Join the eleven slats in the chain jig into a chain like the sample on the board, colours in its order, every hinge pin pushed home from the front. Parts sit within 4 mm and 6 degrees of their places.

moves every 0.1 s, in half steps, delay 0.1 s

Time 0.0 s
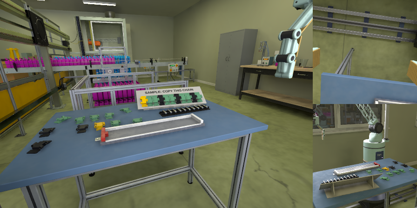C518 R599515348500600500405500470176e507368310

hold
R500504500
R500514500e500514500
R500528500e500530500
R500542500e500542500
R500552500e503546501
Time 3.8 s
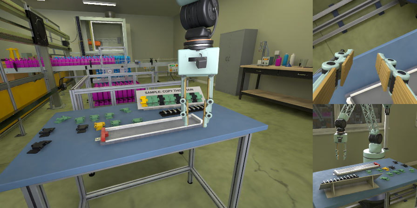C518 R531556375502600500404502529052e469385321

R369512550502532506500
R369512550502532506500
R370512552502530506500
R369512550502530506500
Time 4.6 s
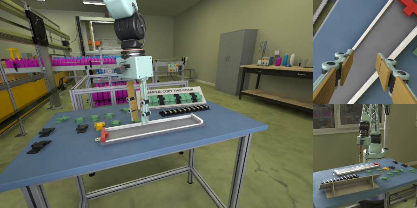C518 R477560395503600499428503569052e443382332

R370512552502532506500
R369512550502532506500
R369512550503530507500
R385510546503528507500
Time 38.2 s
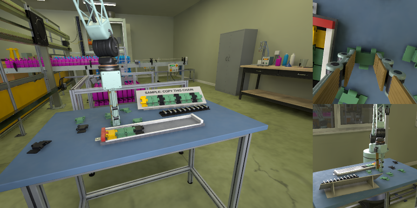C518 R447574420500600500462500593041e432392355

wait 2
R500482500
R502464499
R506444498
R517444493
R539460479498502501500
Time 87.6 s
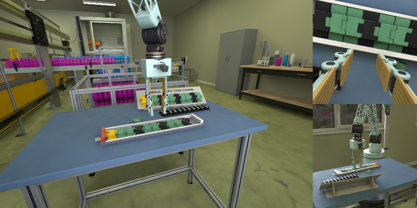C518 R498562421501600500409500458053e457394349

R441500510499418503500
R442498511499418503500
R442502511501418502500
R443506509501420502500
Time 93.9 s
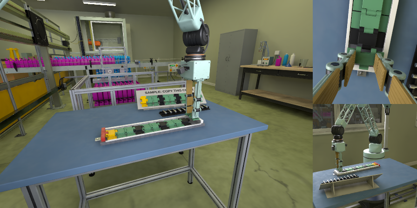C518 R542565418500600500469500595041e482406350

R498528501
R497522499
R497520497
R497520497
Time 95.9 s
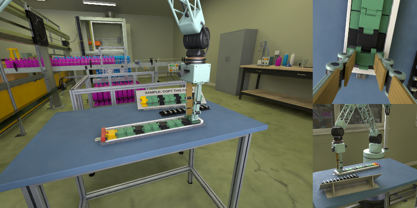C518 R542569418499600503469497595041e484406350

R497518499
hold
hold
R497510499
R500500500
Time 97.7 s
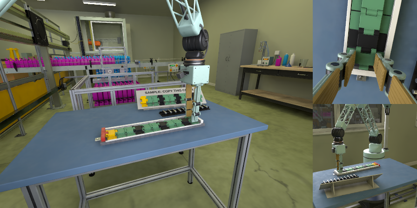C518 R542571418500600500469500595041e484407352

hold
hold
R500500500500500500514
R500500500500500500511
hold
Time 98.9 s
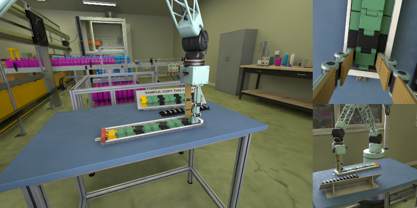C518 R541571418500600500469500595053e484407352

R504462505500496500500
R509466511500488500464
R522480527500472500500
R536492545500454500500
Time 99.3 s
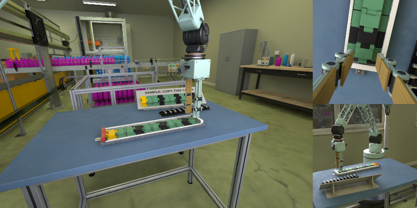C518 R543563420500600501460500592039e482406350

R550504563498438501500
R555504570498428501500
R560502575502424499500
R561502574502424499500
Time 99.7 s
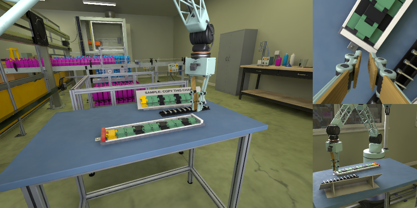C518 R554563434499600499422500562017e489416359

R561502574504424498500
R560504577504424498500
R560504575503424497500
R560508575503426497500
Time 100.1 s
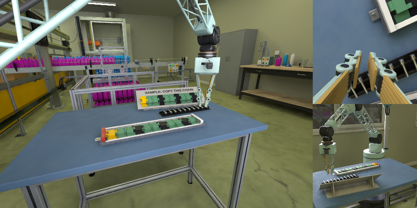C518 R565563447498600499402499519017e495427366

R554514566504434498500
R547518556504444498500
R531518539505462496500
R516512524505480496500
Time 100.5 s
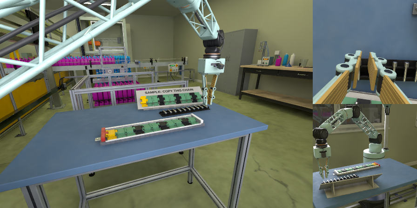C518 R576566461499600498404498472017e504446376

R506506508503492497500
hold
hold
hold
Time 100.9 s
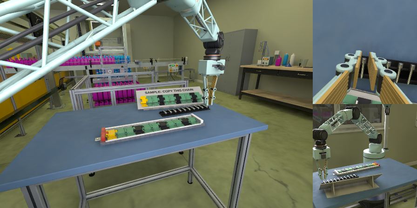C518 R577567462500600499405500469017e504446377

R502512499
R503524501
R503530501
R500524500
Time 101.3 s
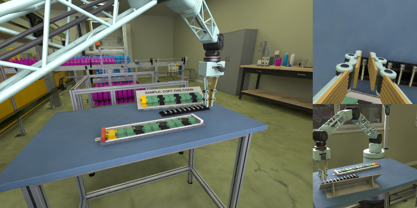C518 R577570462500600500405500469017e504447377

R500512500
R500504500
R500500500
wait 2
R500500500500500500484
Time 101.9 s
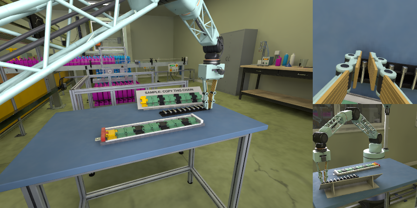C518 R577572462500600500405500469017e504448378

hold
hold
hold
hold
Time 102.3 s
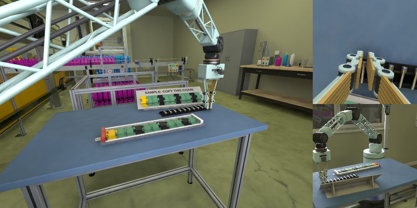C518 R577572462500600500405500469009e504448378

hold
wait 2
R500484500
R500470500
R497456493
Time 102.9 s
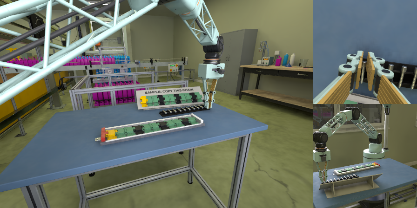C518 R577570462500600500405500469009e504448377

R493462483
R480476457
R464490430
R453498405
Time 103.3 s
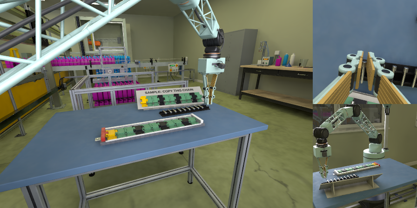C518 R573564454501600500405501469009e500436371

R446496392499500503500
R444498387
R444496387
R444498387
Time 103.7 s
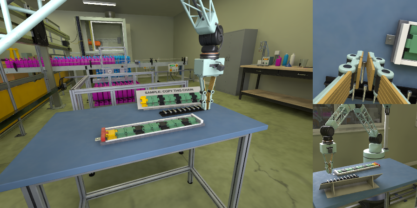C518 R563564434501600502405502469009e495421360

R444500387
R444504387
R445508391
R452518401
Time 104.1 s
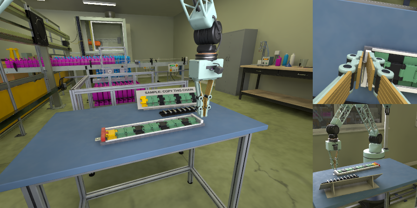C518 R552565411501600502405502469009e487406346

R458528416
R472526444
R485518469
hold
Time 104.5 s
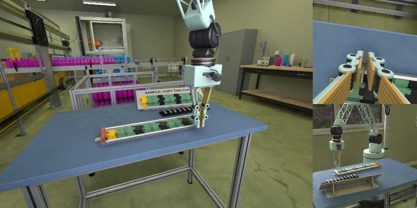C518 R544569395501600501405501469009e484400338

R499504498
hold
hold
R499506503500502500500
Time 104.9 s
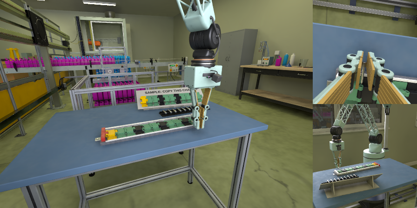C518 R544570395500600500405500469009e485400339

R498508505
R496508510
R495504513
R495502519
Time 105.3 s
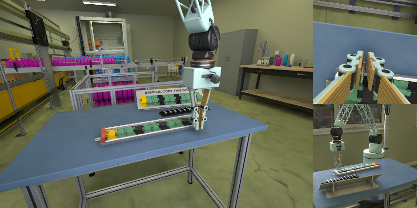C518 R543571396499600500405499470009e485401340

R494500522502500499500
R491500530
R488500533
R489500535
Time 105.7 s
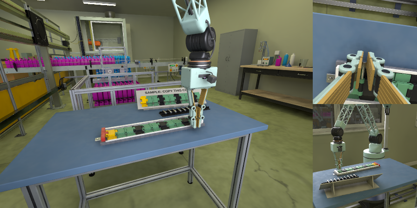C518 R541571402500600500405500470009e484402343

R490500532
R491500525
R494500518
hold
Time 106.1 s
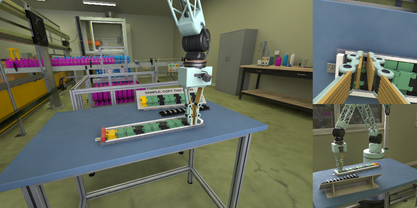C518 R540571407500600500405500470009e483403346

hold
R501500502502500499514
R500500500500500500507
hold
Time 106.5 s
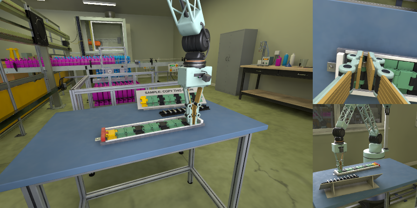C518 R540571408500600500405500470012e483403346

hold
hold
hold
hold
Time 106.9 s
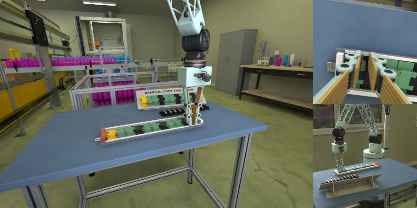C518 R539571407500600500405500469017e483404346

hold
R502486499
R504470498
R504460505
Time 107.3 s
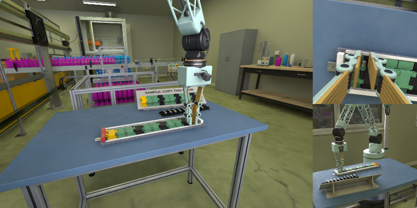C518 R540568407500600500405500469017e482402345

R508464518
R522478543
R539490566
R552502589
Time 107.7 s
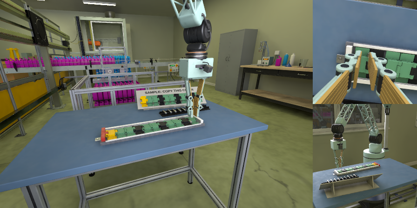C518 R543563413500600500405500470017e481402345

R558504602
R562504606
R563504608
R563504608
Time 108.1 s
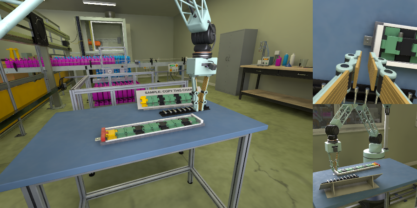C518 R555563433499600498405498470017e489415357

R562508606
R555514596
R547520582505498496500
R532518556
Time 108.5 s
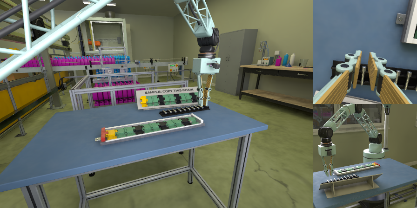C518 R568565455499600498405498469017e498437373

R517514530
R507506512
hold
hold
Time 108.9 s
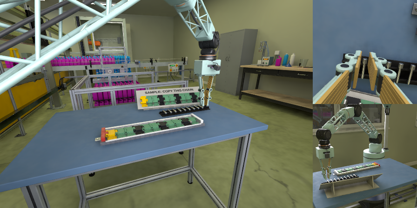C518 R570567460500600499405499469017e500440375

hold
R500512500
R497522499
R497528499
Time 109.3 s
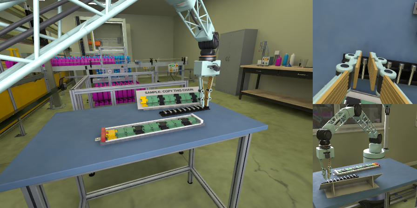C518 R570569459500600500405500469017e500440375

R497522499
R500514500
hold
hold
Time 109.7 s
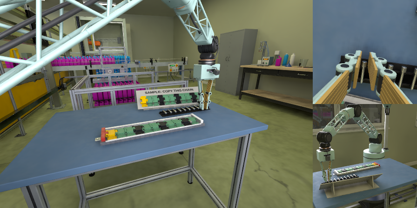C518 R570572459500600500405500469017e500441376

hold
R500502500
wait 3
R500500500500500500484
hold
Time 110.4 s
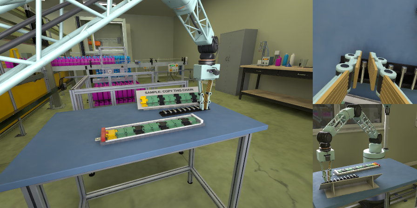C518 R570572459500600500405500469017e500441376

hold
hold
hold
hold
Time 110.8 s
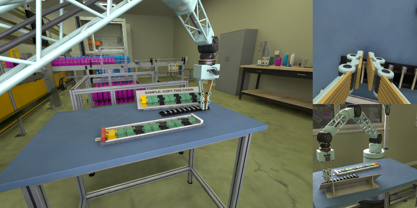C518 R570572459500600500405500469009e500441376

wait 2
R500484500
R500468500
R497456493
R490462482
R478476457
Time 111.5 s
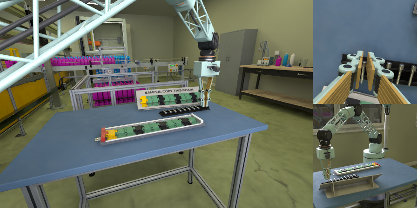C518 R569567459501600500405501469009e499438374

R464490430
R452498405
R444496393499500503500
R442496388
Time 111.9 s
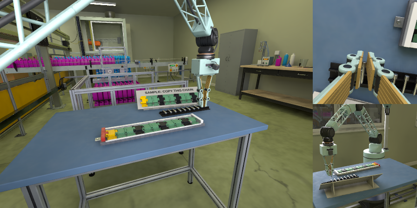C518 R561564443502600502405502469009e492420362

R443498385
R443498385
R441500386
R439502387
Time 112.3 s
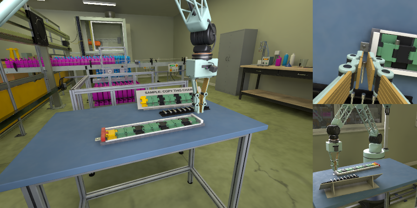C518 R551564423501600502405502469009e486409351

R443508390
R449520398
R457528414
R472526444
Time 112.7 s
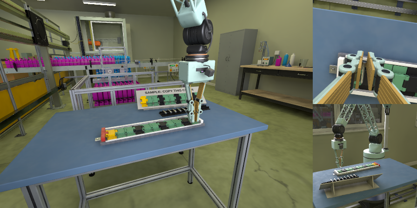C518 R539566400501600502405502469009e480398339

R486516471
R496508491
hold
hold
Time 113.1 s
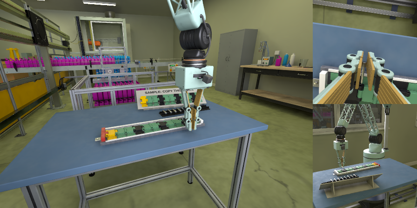C518 R535570392500600500405500469009e479397336

hold
R499504503500502500500
R497508508
R496508510
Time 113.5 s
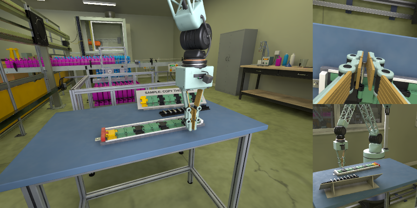C518 R535570392500600500405500469009e480397337

R495504513
R494502518
R494502522502500499500
R492500527
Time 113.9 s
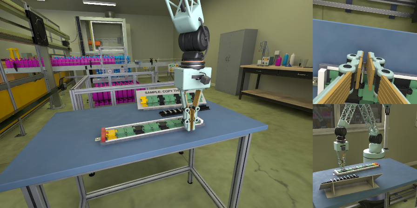C518 R534571395500600500405500470009e480398339

R488500533
R487500536
R490500532
R493500525
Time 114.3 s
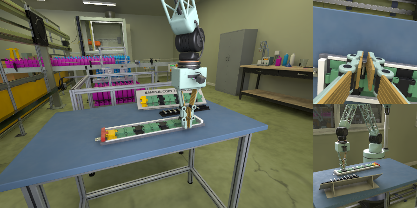C518 R531571402500600500405500470009e478400344

R494500518
R497500508
hold
hold
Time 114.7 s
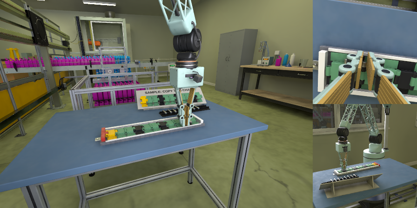C518 R531571405500600500405500470009e478400345

R501500502500500500514
R500500500500500500507
hold
hold
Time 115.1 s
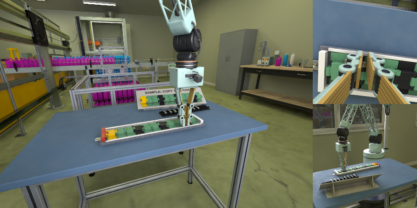C518 R531571405500600500405500470012e478400345

hold
hold
hold
R501486497
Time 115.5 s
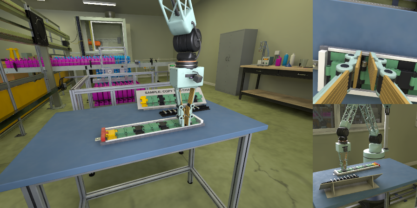C518 R531571405500600500405500469017e478400345

R503470497
R504458505
R510462520
R523478545
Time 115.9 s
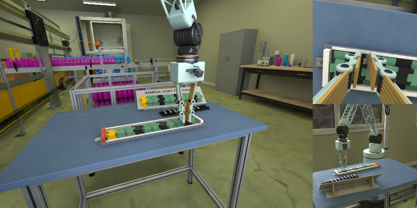C518 R531565405500600500405500470017e476398342

R539494566
R555504590
R562502602
R565502607
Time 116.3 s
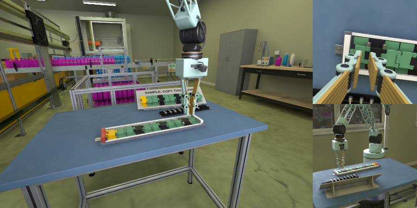C518 R542563422499600499405499470017e482407352

R565502609
R567504608
R565508607
R558514597
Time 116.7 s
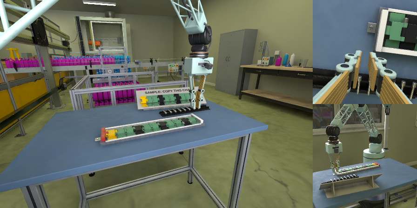C518 R553563442499600498405498470017e488418362

R549520581
R536520554
R519514531
R507506512
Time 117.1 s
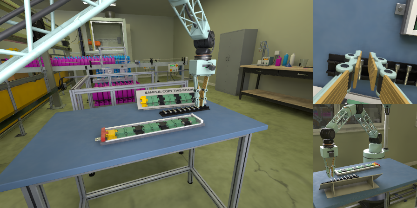C518 R562567457499600498405498469017e496435374

hold
R500500500504498498500
hold
hold
